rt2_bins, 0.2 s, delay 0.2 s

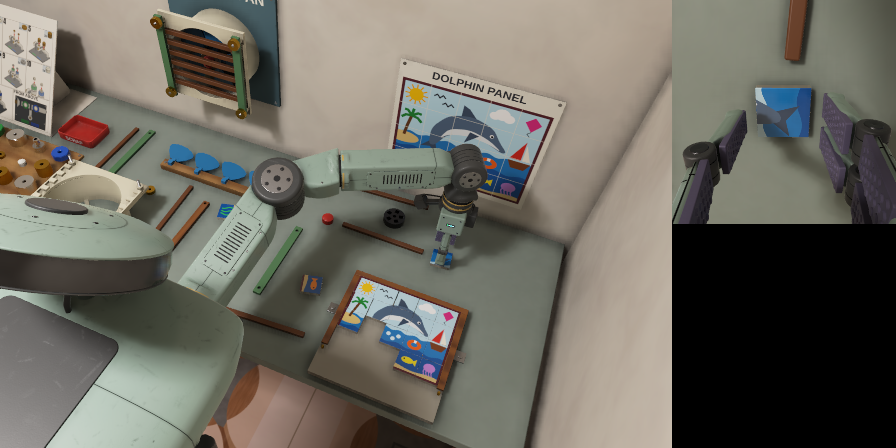R 750 -354 47, -1 0 -100, 100 10 -1, 54. Base. Camera -91 -403 1040, 61 23 -76, 39 -92 4

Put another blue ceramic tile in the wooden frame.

0 128 128 128 128 128 128 140 128 128 128
